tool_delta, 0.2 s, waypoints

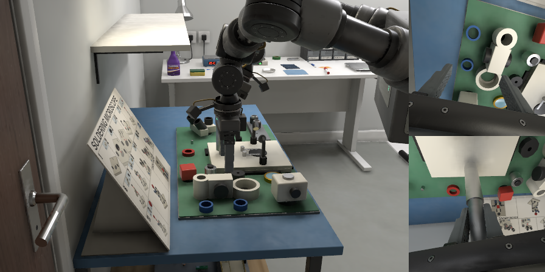R 47 410 1217, -47 87 -16, 32 0 -95, 24. L 53 438 948, 0 100 0, -8 0 100, 81. Camera 1360, 0 37 93, 100 1 0

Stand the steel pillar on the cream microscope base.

R504500506500500500488 L499500500
